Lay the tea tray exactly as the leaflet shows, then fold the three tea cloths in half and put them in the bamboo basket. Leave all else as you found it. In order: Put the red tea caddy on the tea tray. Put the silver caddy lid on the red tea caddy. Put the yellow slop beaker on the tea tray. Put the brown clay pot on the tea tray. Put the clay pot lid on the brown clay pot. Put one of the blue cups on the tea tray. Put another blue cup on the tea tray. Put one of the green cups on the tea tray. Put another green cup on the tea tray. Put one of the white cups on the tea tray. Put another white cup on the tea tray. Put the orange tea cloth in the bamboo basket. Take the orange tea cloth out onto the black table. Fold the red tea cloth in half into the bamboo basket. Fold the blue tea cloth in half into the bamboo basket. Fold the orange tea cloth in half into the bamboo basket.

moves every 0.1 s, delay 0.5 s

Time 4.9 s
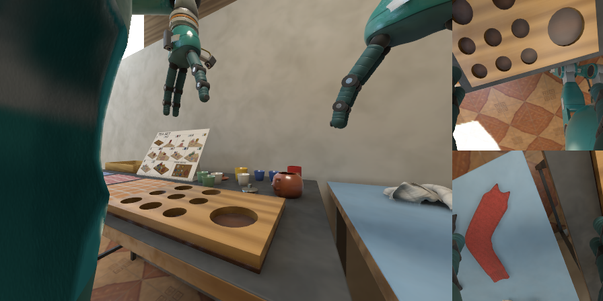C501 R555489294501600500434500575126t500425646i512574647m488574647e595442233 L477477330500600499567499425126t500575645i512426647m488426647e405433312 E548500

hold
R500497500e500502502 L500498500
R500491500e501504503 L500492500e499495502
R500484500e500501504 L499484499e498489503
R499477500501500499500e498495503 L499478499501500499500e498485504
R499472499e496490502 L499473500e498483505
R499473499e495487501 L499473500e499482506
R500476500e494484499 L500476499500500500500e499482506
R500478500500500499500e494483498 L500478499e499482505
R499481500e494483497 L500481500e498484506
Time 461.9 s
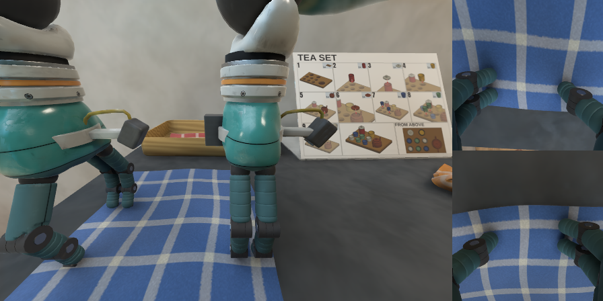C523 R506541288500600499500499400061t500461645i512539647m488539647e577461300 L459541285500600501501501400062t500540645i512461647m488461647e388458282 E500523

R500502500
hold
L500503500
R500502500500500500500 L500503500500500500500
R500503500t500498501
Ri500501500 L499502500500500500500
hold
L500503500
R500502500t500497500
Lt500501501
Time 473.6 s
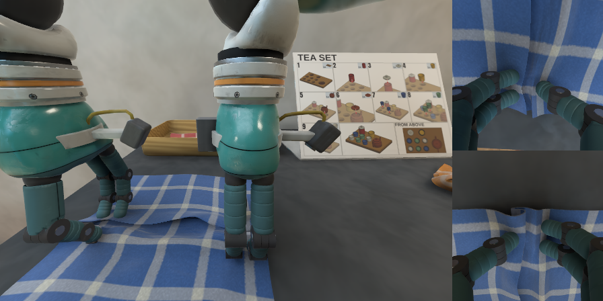C523 R505541284500600497500497400021t500483644i512522646m488520646e575462300 L459541285500600502501502400016t500517645i512484646m488484646e389458283 E500523

Rt500497501i500498500 Lt500499500i500501500
R500502501t500500501i500496499m500497499 Lt500496499i500503499m500502499
Rt500504499i500493498m500494498 L501502500t500493498i500506499m500505499
Rt500505499i500492498m500493498 Lt500491497i500507498m500506498
Rt500505499i500493499 L501502500m500506498
R499502499m500496499 Lt500495498i500506498
Rt500505499i500497500m500497500 L500502499t500497499m500504499
R500502498i500497499m500497500 L500502499
R500503498t500504499 L500503499t500498500
Rt500504499i500497500m500497500
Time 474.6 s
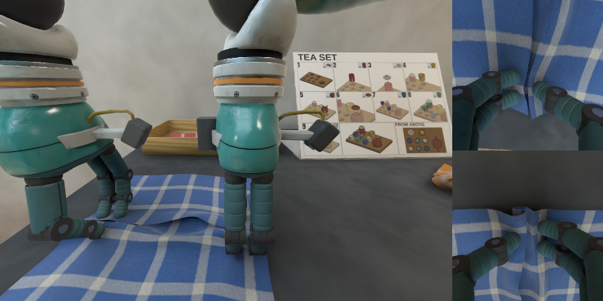C522 R502537286500600497501497400013t500485643i512516645m488515645e573459302 L458538287500600502501502400006t500510643i512487645m488488645e387454284 E500523

Ri500498500
Rt500504499i500498500 Lt500497499i500504499
Rt500505499m500498500
Ri500498500 Lm500504499
Rt500505499 L500502498
Rt500505499i500498500m500498500
hold
Ri500497499 Lm500504499
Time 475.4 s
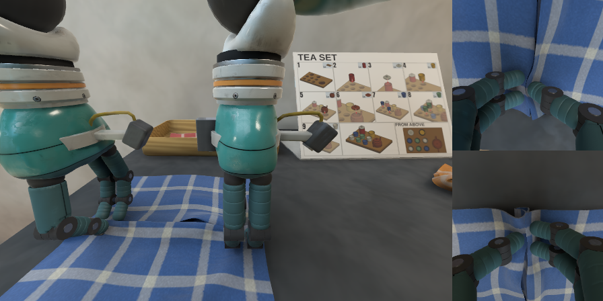C523 R504541285500600497500497400003t500489643i512509645m488509644e575462300 L460541286500600502501502400002t500508643i512489645m488489645e389458283 E500523

Rt500506498m500498499
L500502499
R500502498m500498499 L500501499
R500500498 L500500499
R500498498t500505499 L500498499
R500497499i500497499 L500496499i500504499
R500495500m500498500 L500494500t500497499m500504499
R500493500501500500500i500496499m500497499 L501493500499500500500
R500492500t500504498 L501492500i500502500
R500492500 L500492500t500497500i500502500m500502500
R500491500t500504499m500497500 L500491500
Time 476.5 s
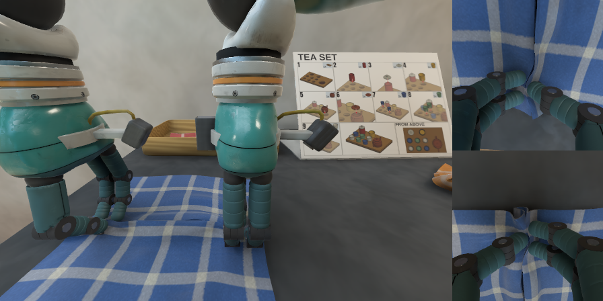C522 R502537286500600496501496400000t500492643i512509645m488508644e572458302 L458537287500600502501502400000t500508642i512491644m488490645e387454284 E500523

R500491500i500497499 L500491500499500500500t500497499i500503499
R500492501501500500500 L500492500t500496499m500504499
R500492501t500504498i500496499m500497499 L500492500i500504499
R500493500t500505498m500496499 L500492500
R500494500 L501493500499500500500t500496498
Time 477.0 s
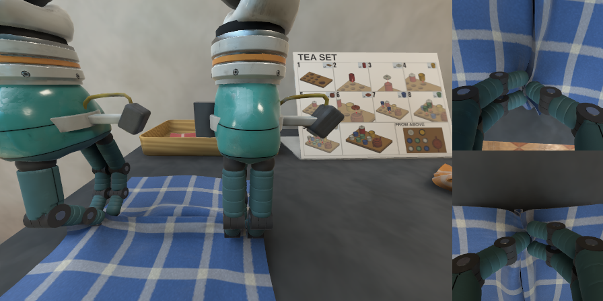C522 R502533286500600497501497400000t500493643i512507645m488507644e573456302 L458533287500600501501501400000t500506643i512493644m488492645e386451283 E500523

R500494500501500500500i500496499 L501494500i500505499m500505499
R500495500i500495499 L500495500t500495498
R499496500 L500496500
R499497500m500496498 L500497500m500505498
R500498500t500506497 L500498500t500494498i500505498
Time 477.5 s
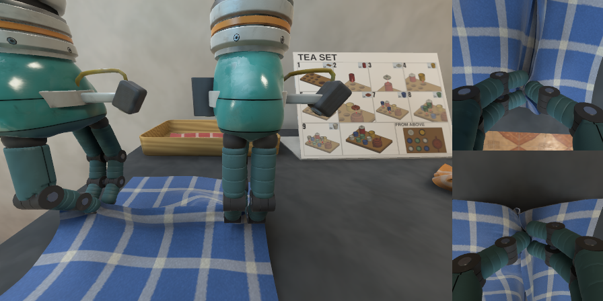C522 R502528286500600498501498400000t500494643i512507645m488506645e573453302 L458528287500600500501500400000t500506643i512493645m488493645e386449282 E500523

hold
hold
Lt500494497
Lm500506498
hold
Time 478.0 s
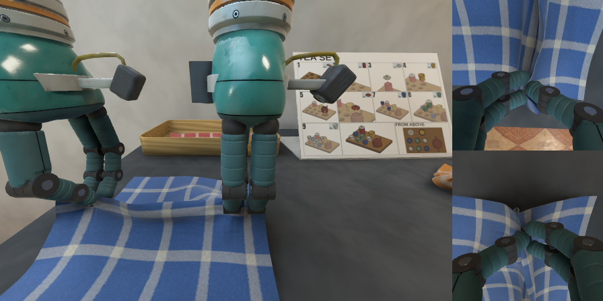C522 R502526286500600499501499400000t500493644i512506646m488506645e573452302 L458526287500600500501500400000t500507644i512493646m488493646e386448282 E500523

Lt500497499i500503499m500503499
Lt500504500i500496500m500496500
Lt500510502i500491501m500491501
Lt500512502i500490501m500490501
Lt500509501
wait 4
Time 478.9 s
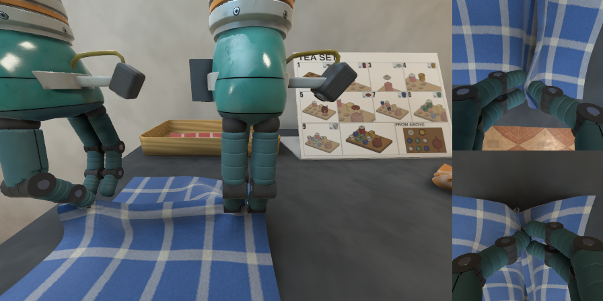C522 R502526286500600499501499400000t500493644i512506646m488506645e573452301 L458526287500600500501500400010t500514645i512487646m488487647e386448282 E500523

hold
hold
R500500500501500500500
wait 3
L500499500
R500499500 L500498500
R500498500 L500497500
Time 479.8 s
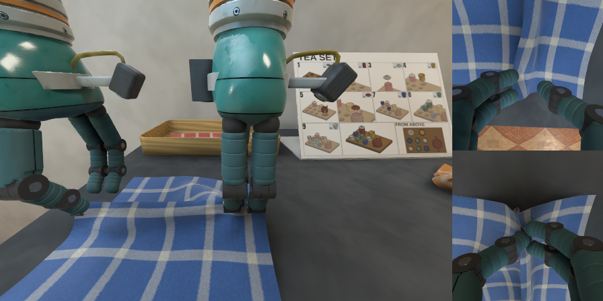C522 R502526286500600500501500400000t500493644i512506646m488506645e573451301 L458526287500600500501500400018t500518645i512483647m488483647e386448282 E500523

R500497500 L500496500
R500495501 L500494500
R500493501 L500493500500501499500
R501491502 L500492500
R501489502 L500492500500499498500
R501488502 L500491501500499497500
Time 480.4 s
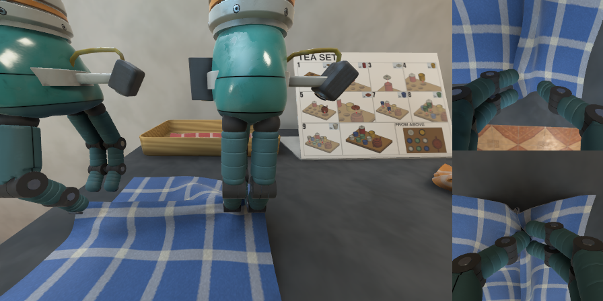C522 R502525286500600500501500400000t500493644i512506646m488506645e573451301 L458525287500600500501500400018t500518645i512483647m488483647e386447282 E500523

R501486503 L499490500500499496500
R502484504 L499489500500499496500e492493490
R502483504e502494497 L500488500500499496500e492492489
R502481504e504487496 L500488501500499495500e490493487
R503481505e504483495 L499488500500499495500
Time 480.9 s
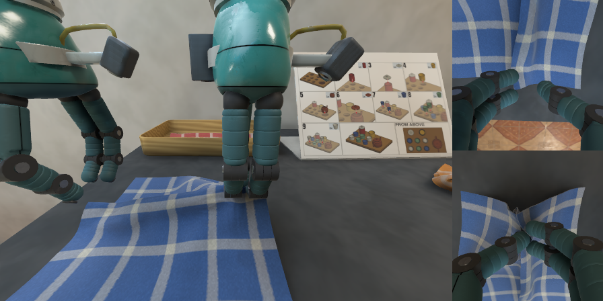C522 R502521287500600500501500400000t500493644i512506646m488506645e574448301 L458521287502600500501500400018t500518645i512483647m488483647e383445279 E500523

R502479505e503486495 L499487501501499495500
R502478505 L499486502501499495500
R503478506 L500486502500498494500
R503479506500502500500 L500488502499498494500
R502476507500504500500 L499486503500499494500
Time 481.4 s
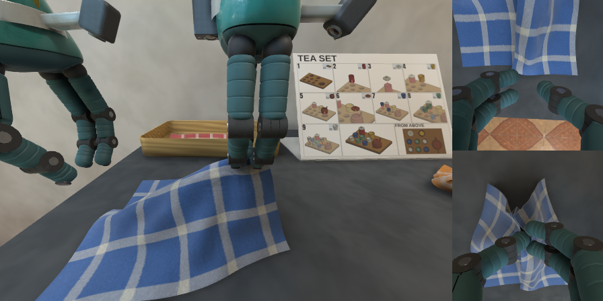C523 R505515287500600500500500400000t500493644i512506646m488506645e579446296 L460519285511599500503500400018t500518645i512483647m488483647e381446271 E500523

R503476507500507499500 L499485503500499493500
R503476506500509499500 L499486503500498493500
R503476507500509500500 L499486503501498494500
R503476507500510500500 L499486503501499493500
R503476507500511500500e503484492 L499486504501499493500
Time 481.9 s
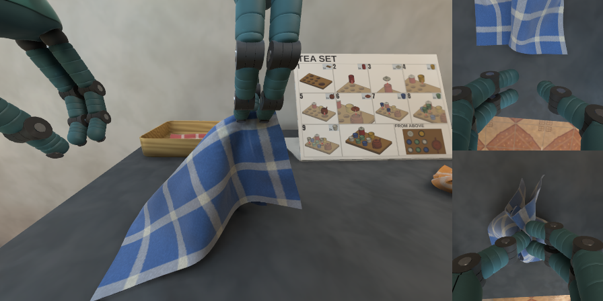C523 R507503290500600500498500400000t500493644i512506645m488506645e581440294 L460511286521598501505500400018t500518645i512483647m488483647e376444264 E500523

R504476507500511500500e502485492 L499487504500498493500
R504477508500512500500 L499487504500498493500
R503477508501513500500 L499487504501498493500
R503478508500513500500 L500489504501498492500
R503479508500513500500 L500489504501498492500
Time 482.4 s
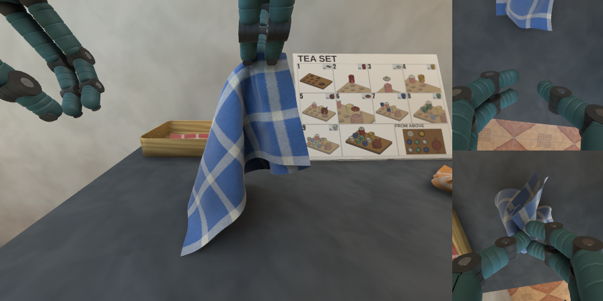C523 R509490294500600500481500402000t500493644i512506645m488506645e583433291 L460503288534594503508500400018t500518645i512483647m488483647e371443255 E500523

R503480508500514499500 L499489505501498492500
R504481507500515499500 L500490505501499492500
R503482507500515500500 L501491505501499492500
R503483508500515500500e500489493 L502492504501498492500
R503484508500516500500 L502493504501498493500
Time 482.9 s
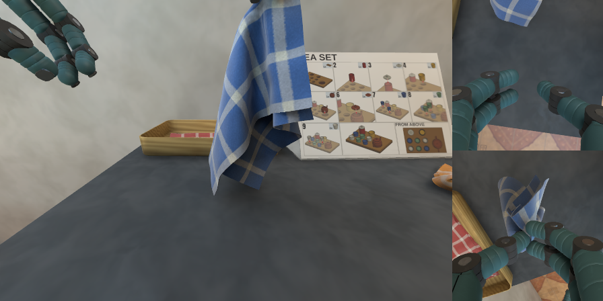C522 R508473300500600500459500409000t500493644i512506645m488506645e581423290 L458491292547588506512500401018t500518645i512483647m488483647e366439249 E500523

R503486507500516500500 L502494504501498493500
R504488507501516500500 L503495505501498492500
R504490507501516500500 L503497505502498492500
R503491507500517500500 L504497505502498492500
R503494507500517500500 L504499505501498492500
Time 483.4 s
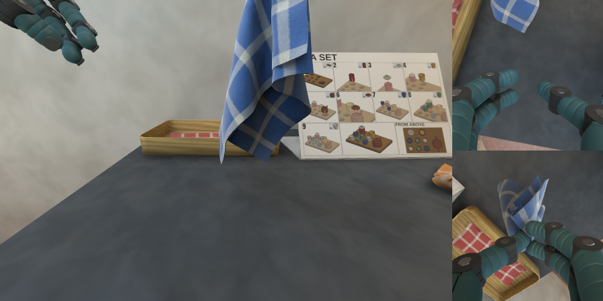C522 R510462305500600500434500425000t500493644i512506645m488506645e581418287 L459486295559580509516500401018t500518645i512483647m488483647e364439244 E500523

R503496507500517500500 L505500505501498492500
R502498506500517500500e499494496 L505500505502498493500
R502499505500517500500 L505500504502499493500
R503499505500517500500 L506500504502499493500
R503500506500517500500 L506501505502498493500
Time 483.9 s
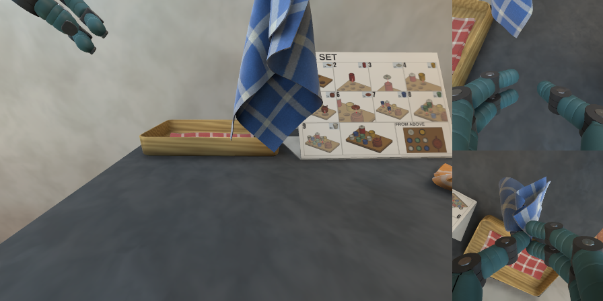C522 R512456309500600500414500449000t500493644i512506646m488506645e580415285 L461483298570570514519500402018t500518645i512483647m488483647e363440240 E500523

R502500505500517500500 L506501504501498493500
R501500504500517500500 L506501504501498493500
R501500504500517500500 L506501504502498493500
R502500504500517500500e499495497 L506501504502499493500
R502500503500517500500 L507501504502499494500
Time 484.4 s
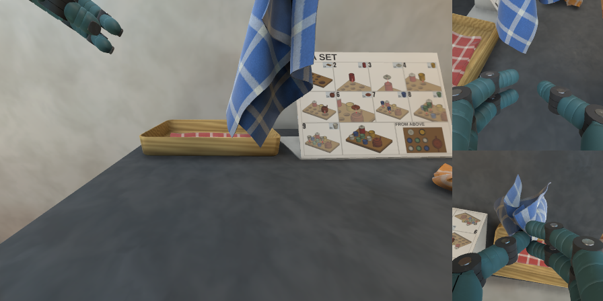C522 R514455312500600500402500480000t500493644i512506646m488506645e580413284 L464483300578560518522500403018t500518645i512483647m488483647e363440240 E500523

R501500502500517500500 L507500504502498494500
R501500502500516500500 L506500503502498494500
R501500502500516500500 L506500503502499494500
R500500501500516500500 L506501502501499494500
R500500501500515500500 L506501502501499495500
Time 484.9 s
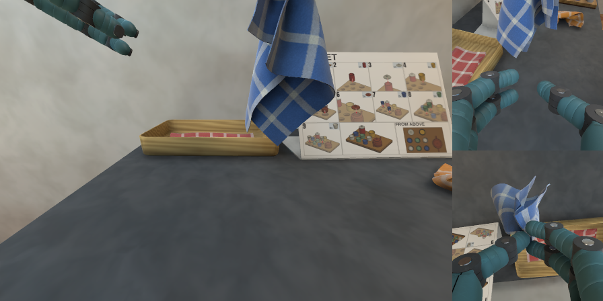C522 R514455314500600500401500513000t500493644i512506646m488506645e580411283 L467483303585548522525500403018t500518645i512483647m488483647e363442241 E500523

R500500500500515500500e499494496 L506500502502499495500
R500500500500515500500 L506500502502499495500
R500499500500515500500 L506501502501498495500
R500501500500514500500 L506501502501499496500
R500500500500513500500 L505501501502499497500
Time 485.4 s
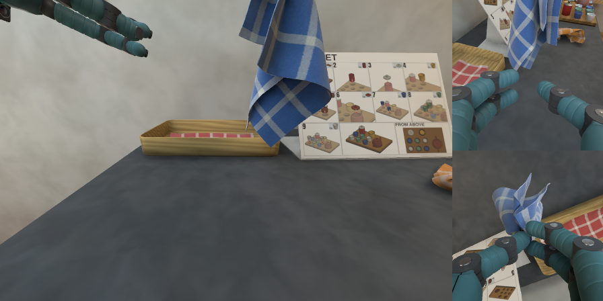C522 R515456315500600500410500543000t500493644i512506646m488506645e580411282 L471484305589538526528499404018t500518645i512483647m488483647e363444243 E500523

R500500500500513500500 L504500501501499497500
R500500500500513500500 L504500500501499497500
R500500500500512500500 L504500500
R500500500500511500500 L504500500500500499500
R500499500500510500500 L504500500e501506504
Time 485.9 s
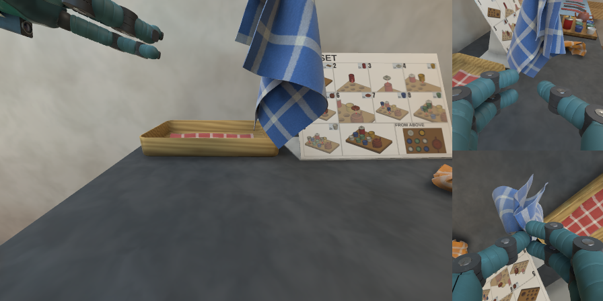C523 R517460313500600500426500567000t500493644i512506646m488506645e582412278 L476488304591529528530500405018t500518645i512483647m488483647e364451244 E500523

R500500500500510500500e498495496 Le500506502
R500500500500510500500 L501500500
R500499499501508500500 L501499500
R501501500500507500500
R500500501500505500500 L501500500
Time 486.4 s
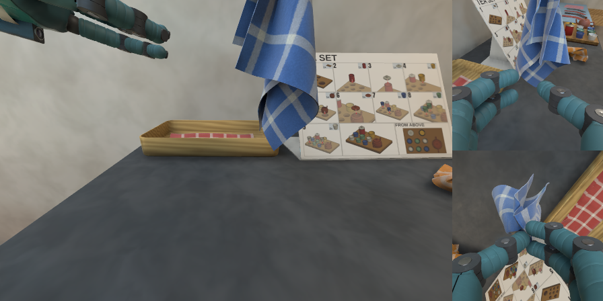C523 R517459313500600500443500582000t500493644i512506646m488506645e582412278 L479487304592526530531500405018t500518645i512483647m488483647e364456246 E500523

hold
hold
hold
hold
hold
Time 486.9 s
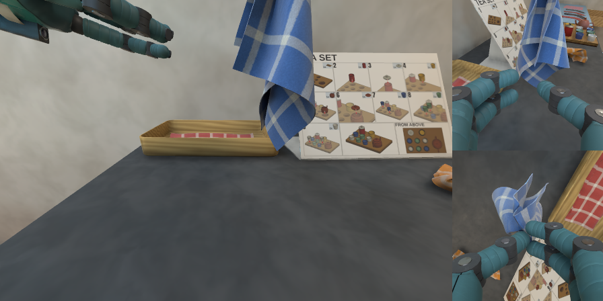C523 R517459313500600500457500590000t500493644i512506646m488506645e581410276 L479487304592526530531500405018t500518645i512483647m488483647e364456246 E500523

hold
hold
hold
hold
hold
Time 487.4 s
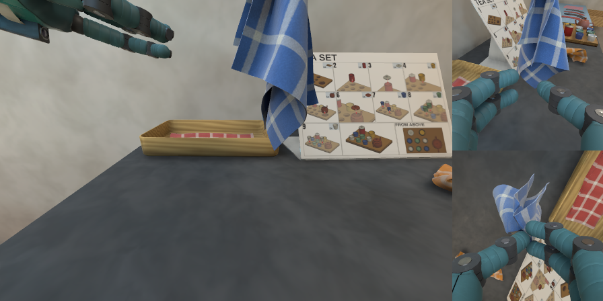C523 R517459313500600500458500591000t500493644i512506646m488506645e581410276 L479487304592526530531500405018t500518645i512483647m488483647e364456246 E500523

hold
hold
hold
hold
hold
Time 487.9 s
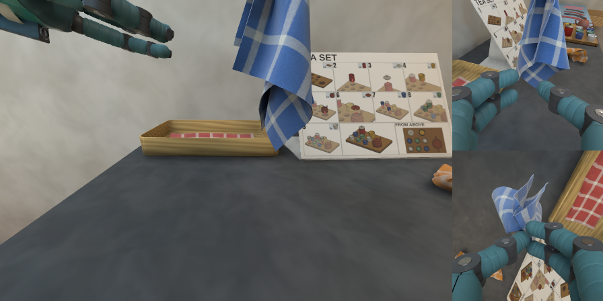C523 R517459313500600500458500591000t500493644i512506646m488506645e581410276 L479487304592526530531500405018t500518645i512483647m488483647e364456246 E500523

hold
hold
hold
hold
hold
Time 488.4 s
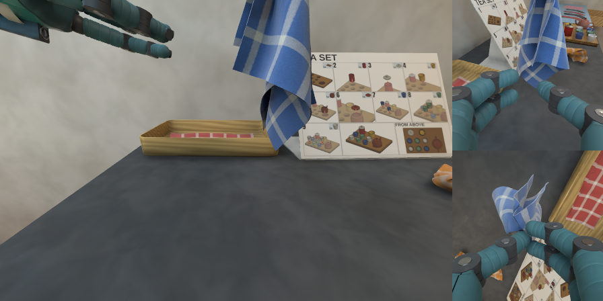C523 R517459313500600500458500591000t500493644i512506646m488506645e581410276 L479487304592526530531500405018t500518645i512483647m488483647e364456246 E500523

hold
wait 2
L503500500
L506500501500501500500
L508501501500502500500e503506510
L510501502500503500500e503508512
